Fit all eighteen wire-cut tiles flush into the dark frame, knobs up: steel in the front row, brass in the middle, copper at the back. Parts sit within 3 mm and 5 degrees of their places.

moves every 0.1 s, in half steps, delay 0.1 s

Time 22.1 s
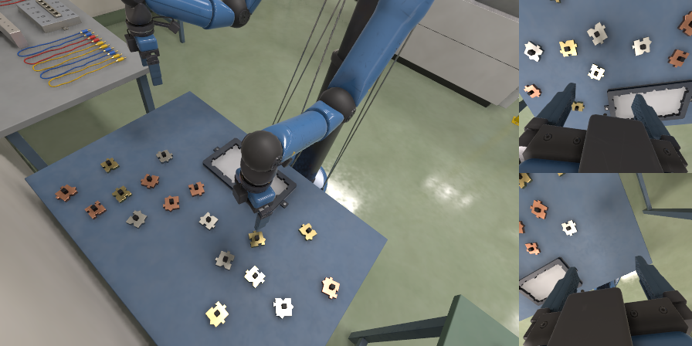C554 R431635430500600500450500587094e493601476 L511651325500600500450500587094e564610383

hold
B502504499
B507513495
B514525490
B520536486
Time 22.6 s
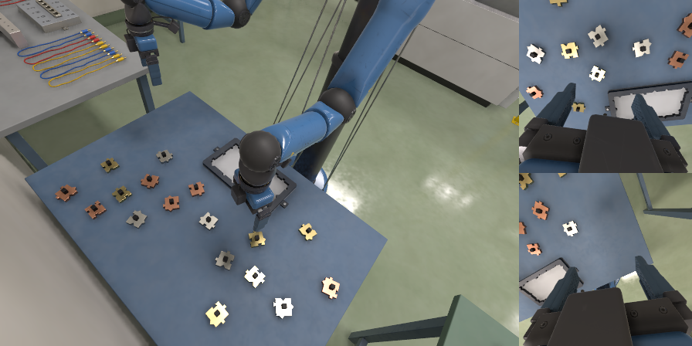C554 R431635429500600499451501587094e493601473 L510651323500600499451501587094e563610381

B525544483
B527548481
B528549480
B526546481
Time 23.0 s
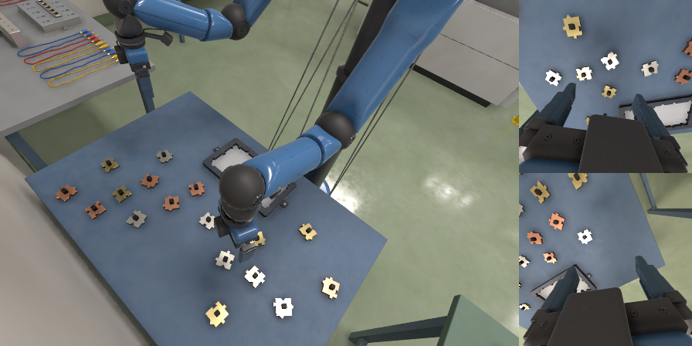C554 R429635413500600500456500590094e493601457 L502652303500600500456500590094e559610361

B523539483
B517530487
L501494508 B511520492
B505508497
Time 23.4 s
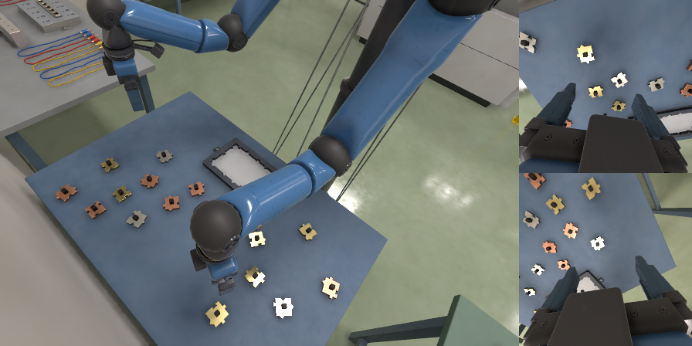C554 R426636401500600500460500592094e492601441 L494652288500600500460500592094e553610342

hold
hold
hold
hold
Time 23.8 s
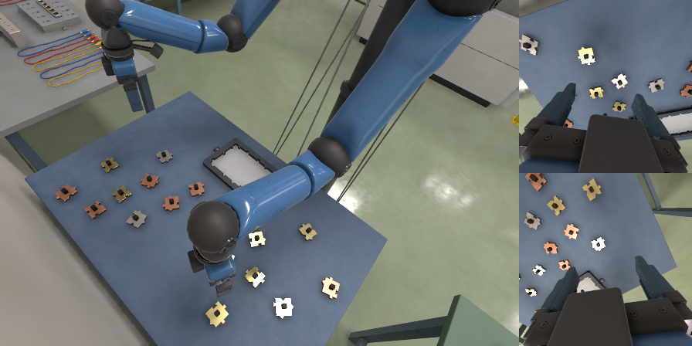C554 R426635402500600500460500592094e492601439 L493651288500600500460500592094e552610339

hold
hold
hold
hold
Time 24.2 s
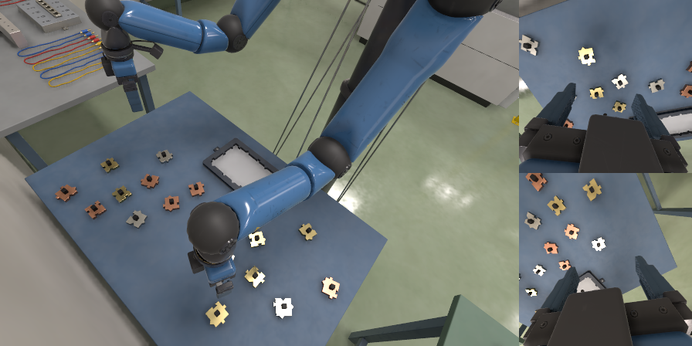C554 R426636401500600500460500592094e492601439 L493652287500600500460500592094e552610339

hold
R500500503
R500508500e500510500 L500508500e500510500
R501524498e500524500 L501526498e500524500
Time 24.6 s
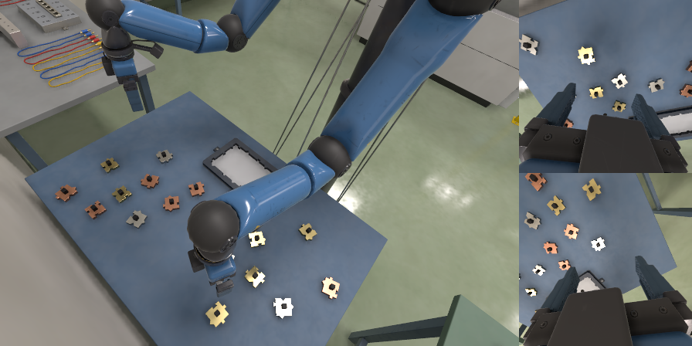C554 R426636402500600500460500592094e492601439 L493651288500600500460500592094e552610339

R501538498e502536501 L501540498e500536500
R498548499e502542501 L498548499e502540501
R500550500e502542501 L500548500e502542501
R502544501e502542501 L500542503e502540501
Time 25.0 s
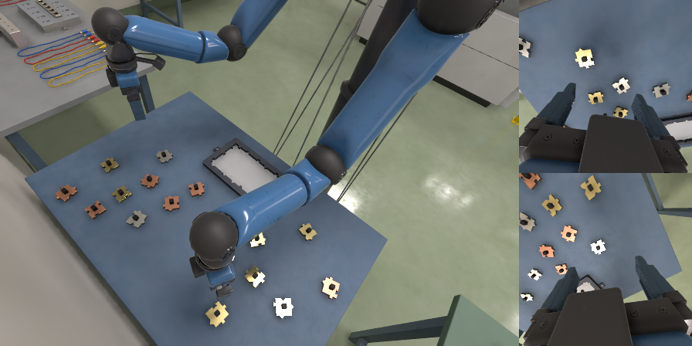C554 R426644401500600500460500592094e492608439 L493660288500600500460500592094e552617339

R502536501e500540500 L502536501e500540500
R502536501e500540500 L500538500e500540500
R500534500e498538499 L500536500e500540500
R500526500e497536497 L500524500e498538499
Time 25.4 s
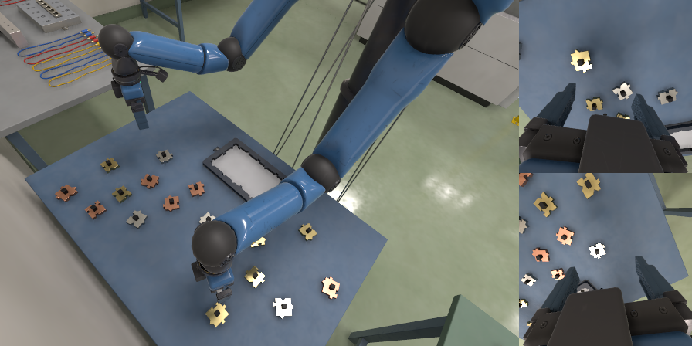C554 R426654401500600500460500592094e492617439 L493670288500600500460500592094e552626340

L500510500
hold
hold
hold
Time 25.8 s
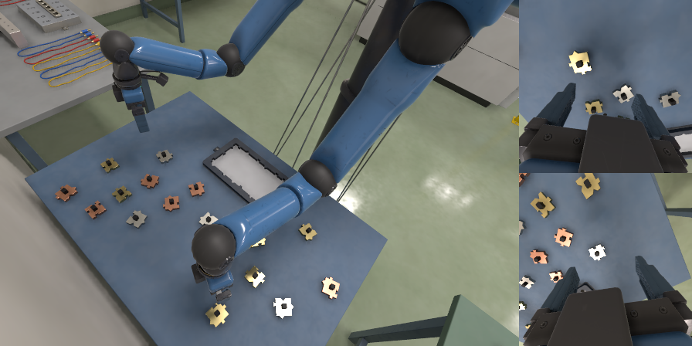C554 R425656401500600500460500592094e492622439 L493672288500600500460500592094e552631339

hold
R501510521500502500500 L523508493500494500460
R503520547500504500500 L547516487500484500460
R506528572500512500500 L571522483500458500460
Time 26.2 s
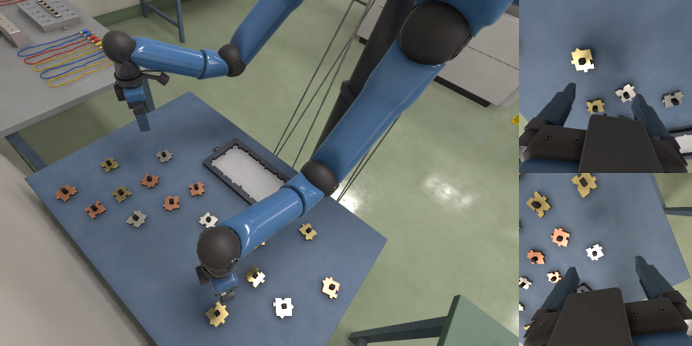C554 R426658405500600500461500592094e493622440 L497674287500600500457500590094e553632340

R506530590500520500500 L586526480500432500500
R507530599500524500500 L593530478500422500500
R509526600500526500500 L593530478500418500460
R507522599500526500500 L590532478500418500460
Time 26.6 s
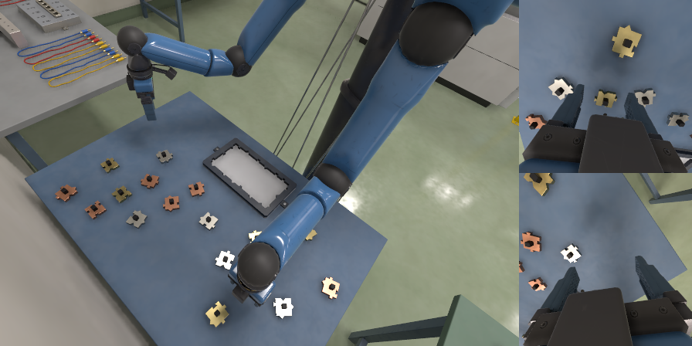C554 R427664425500600500476500597094e498629450 L516680282500600500418499557061e564636343

R506520598501526498500 L587532475498422499500
R504516596503526500500 L579528479500434497500
R505514595502526501500 L565524483500452500500
R506510582500520500500 L549520488500474500500
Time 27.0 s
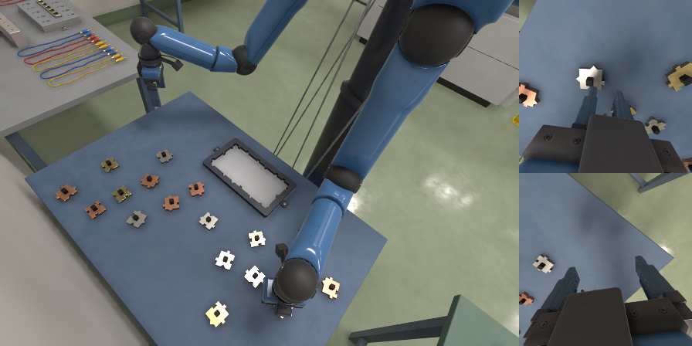C554 R428668446500600500496500600094e503633460 L534686277500600500400500506028e572639346

R504506568500512500500 L532514492500490500500
R504502549 L514508496
R502502533501502498500
R500502516
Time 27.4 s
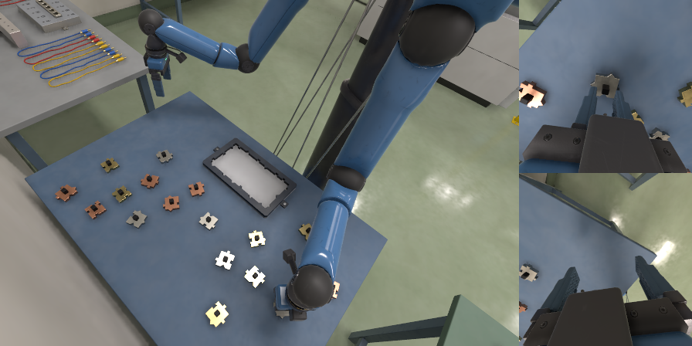C554 R429670460500600499504501600094e505635466 L540689276499600500400499498028e575640347

L500500500
hold
hold
hold
L500512500
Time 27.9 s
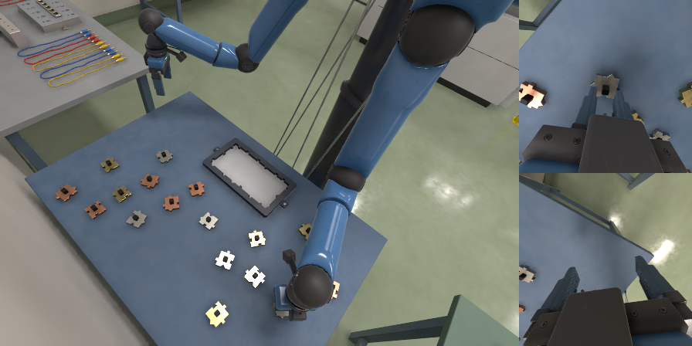C554 R429670461500600500505500600094e505635466 L540689276499600500400499498028e575640347

L498524499500500497494
L498526499
L500522500
L502514501
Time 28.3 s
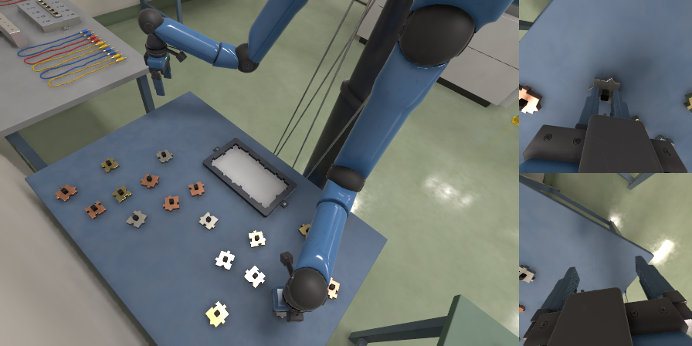C554 R429670461500600500505500600094e505635466 L540694276501600500400501498022e575640347

hold
hold
L500498500499500502477
hold
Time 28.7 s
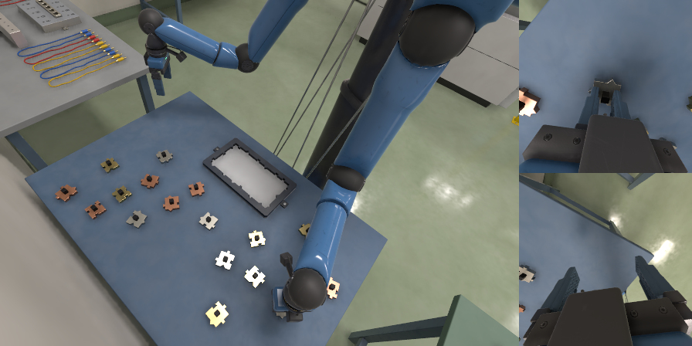C554 R429670461500600500505500600094e505635466 L540695276501600500400501498016e575640347

hold
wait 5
L500498497
hold
hold
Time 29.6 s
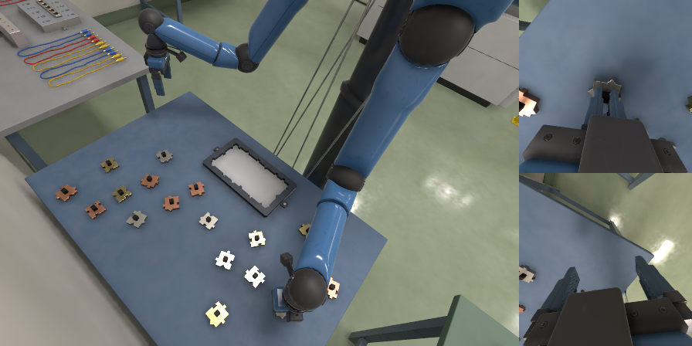C554 R429670461500600500505500600094e505635466 L540695276500600500400500498012e575640348

hold
L502474501
L499448507500502500500
L494432529500510500500
L489432558501520498500
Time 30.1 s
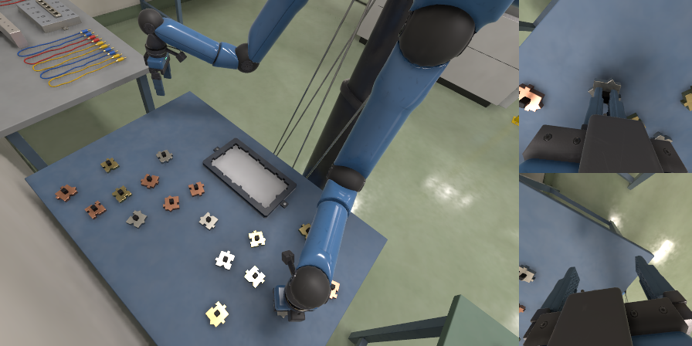C554 R429670461500600500505500600094e505635466 L540689276500600499400500499012e575640348

L486454584501536498500
L483480600502550501500
L483494607502560501500
L481498609501566498500
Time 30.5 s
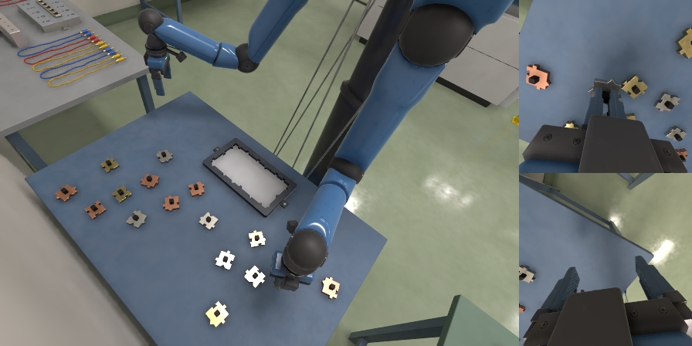C554 R429670461500600500505500600094e505635466 L536679293500600499403500525012e578643358

L481500609501568498500
L483500607502570501500
L483500607502570501500
L483500607502568501500
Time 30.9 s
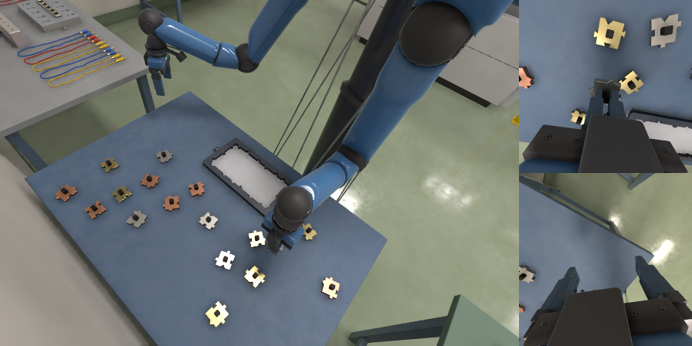C554 R429670461500600500505500600094e505635466 L532679317500600499428501570012e587644370

L481500609502568501500
L481500609500570500500
L481500606501570498500
L481500606503570500500
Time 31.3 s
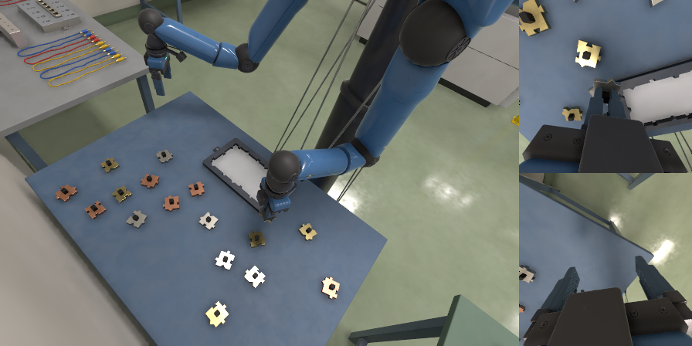C554 R429670461500600500505500600094e505635466 L528679341500600499473501596012e597643375

L481500609502570501500
L481500609502568501500
L483500607503566500500
L483500607503564500500
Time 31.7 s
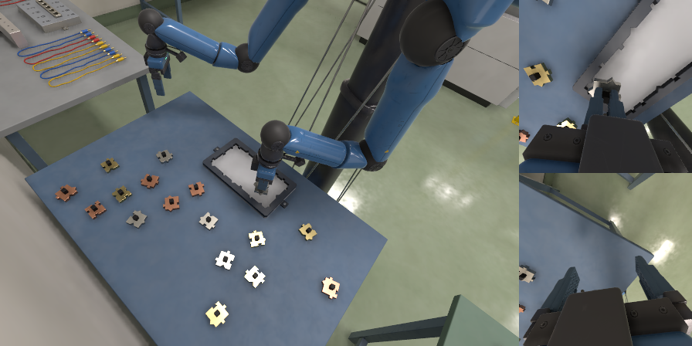C554 R429670461500600500505500600094e505635466 L523679364499600499526501597012e600643371

L481504606501554498500
L481508603500540500500
L484522583502526501500
L490536556503514500500
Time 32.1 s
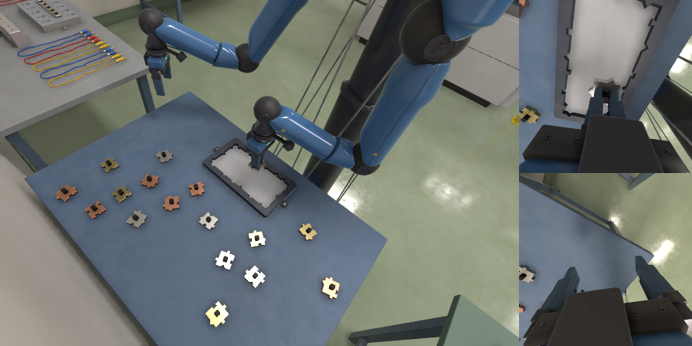C554 R429670461500600500505500600094e505635466 L519680387500600499562501579012e593643368

L496540530
L500532510
L500518500
hold
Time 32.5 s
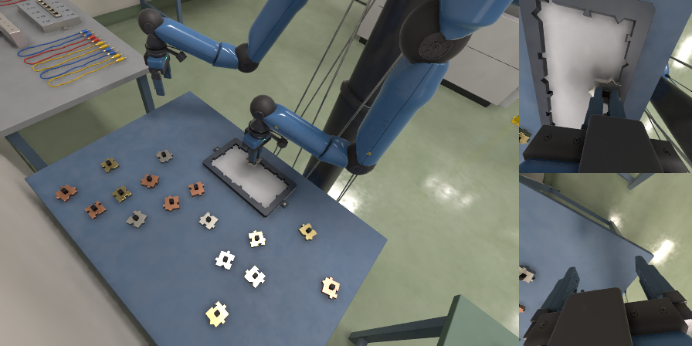C554 R429670461500600500505500600094e505635466 L518688395500600500567500575012e592643368

hold
hold
L500502500
L500506500
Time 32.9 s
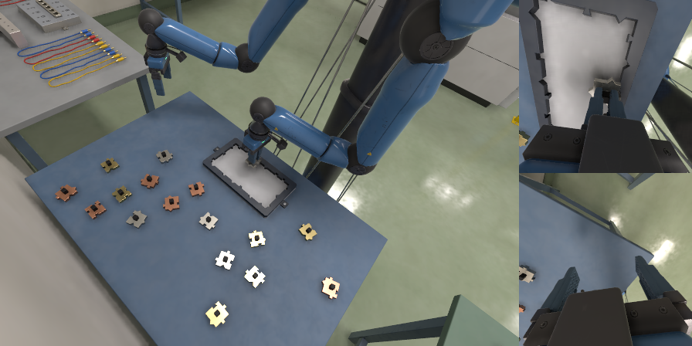C554 R429670461500600500505500600094e505635466 L517689395500600500566500575012e592643368

L501510498
L501512498
L500512500
L500512500
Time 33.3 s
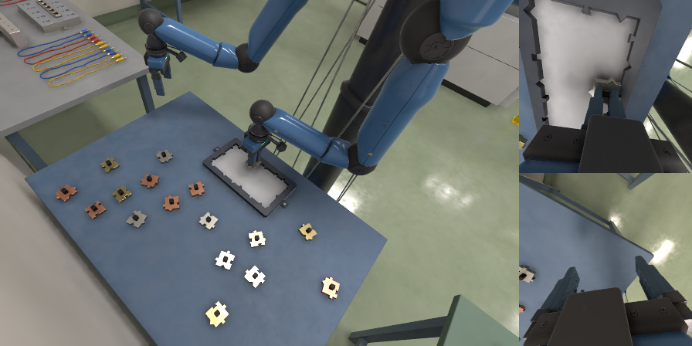C554 R429670461500600500505500600094e505635466 L517692395500600500566500575012e592643368

hold
hold
hold
L500500500500500500515
hold
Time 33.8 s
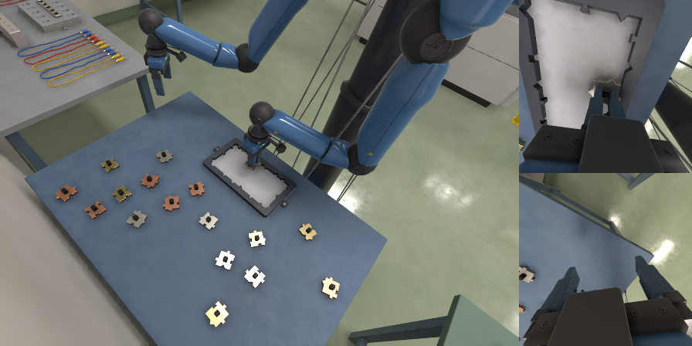C554 R429670461500600500505500600094e505635466 L517693395500600500566500575012e592643368

hold
hold
hold
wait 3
L500480497
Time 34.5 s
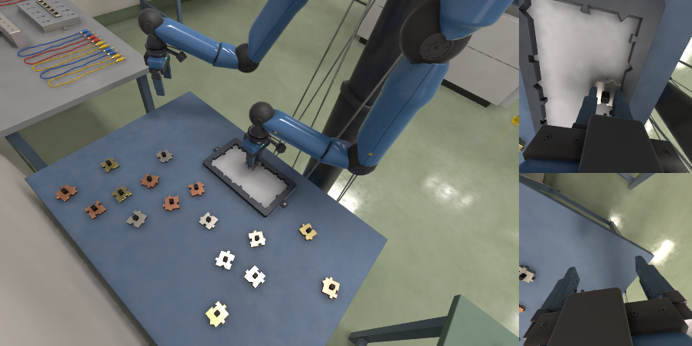C554 R429670461500600500505500600094e505635466 L517693395500600500566500575027e592643368

L495460491500496500500
L479462465500480500500
L462474438500462500500
L455486425500444500500
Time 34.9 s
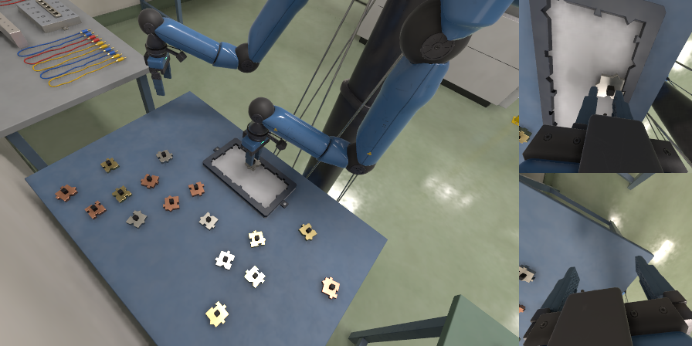C554 R429670461500600500505500600094e505635466 L515687391499600500561500579027e591644368

L454494424500432500500
L455498422500426500500
L454500424498422499500
L455500425498422499500
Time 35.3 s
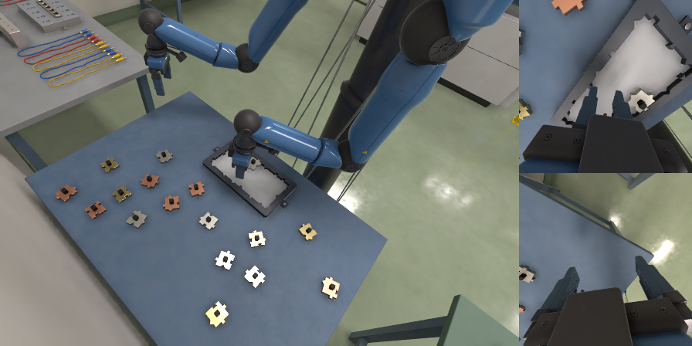C554 R429670461500600500505500600094e505635466 L505685374500600501517499599027e584644370

L455500425499424502500
L454500424499424502500
L454500424498424499500
L455500425498428499500
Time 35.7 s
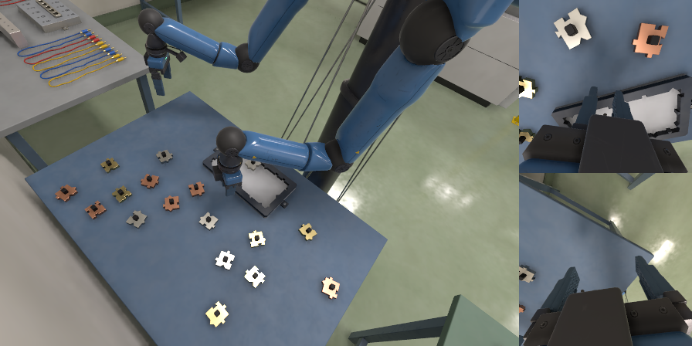C554 R429670461500600500505500600094e505635466 L495685357500600500458499591027e573643368

L457502426499434502500
L462506436499452502500
L471510450500472500500
L480514468500486500500
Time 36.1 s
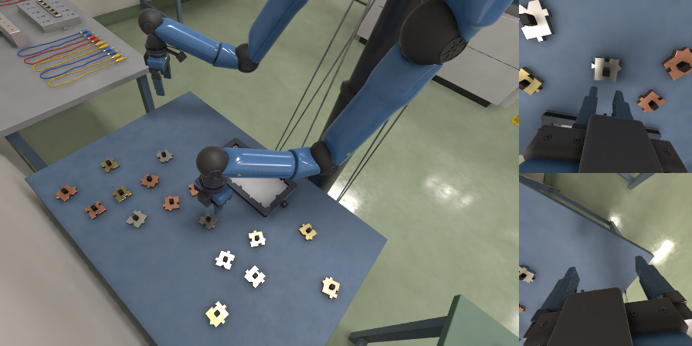C554 R429670461500600500505500600094e505635466 L486686341500600500421500561027e562640363

L490516484
L496510492
L500502497499500502500
L502500501
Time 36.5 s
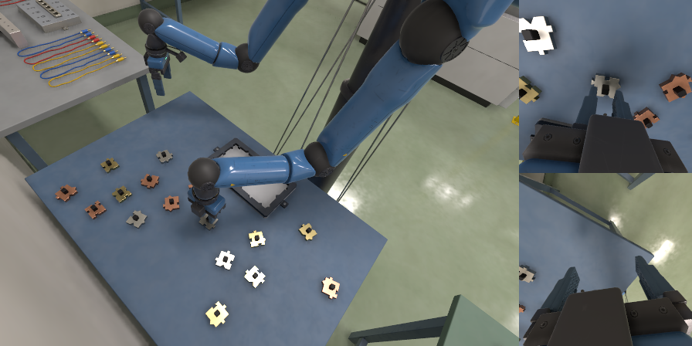C554 R429670461500600500505500600094e505635466 L483689336500600500417500556027e558639361

hold
hold
hold
L500512500
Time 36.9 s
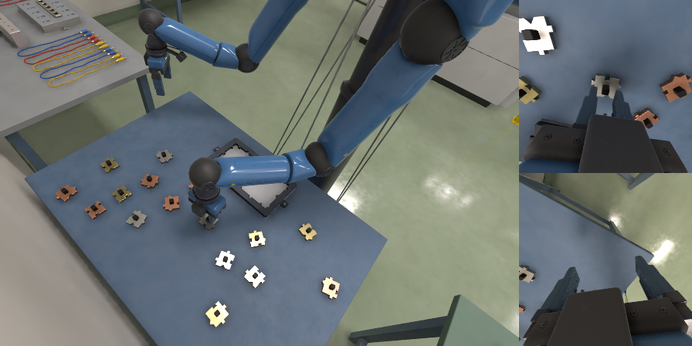C554 R429670461500600500505500600094e505635466 L483689336500600500417500555027e559639361

L500524500500500500495
L500528500
L500524500
hold
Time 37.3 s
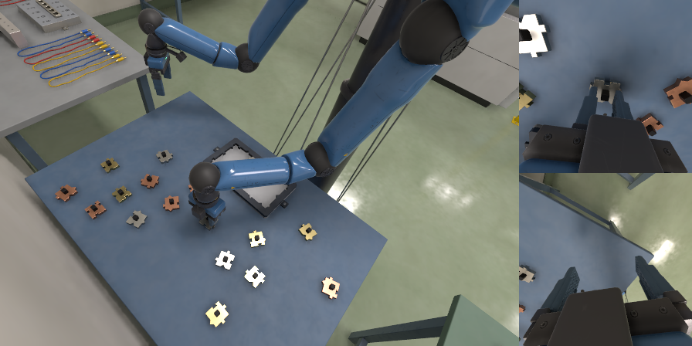C554 R429670461500600500505500600094e505635466 L483694336500600500417500555027e559639361

L500502500
hold
L502500501500500500477
hold
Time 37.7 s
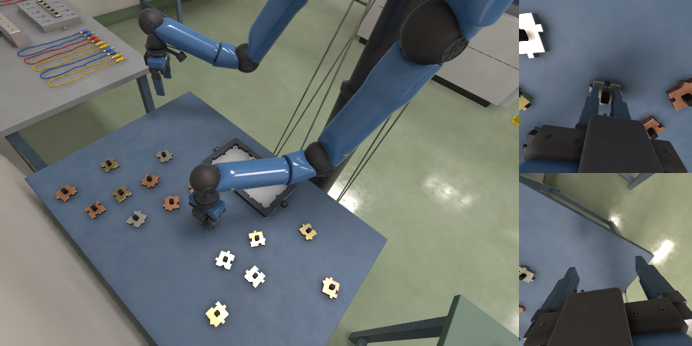C554 R429670461500600500505500600094e505635466 L483695336500600500417500555016e559639361

hold
L500500500
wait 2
L500476500
L503450505500504500500
L510432526500520500500
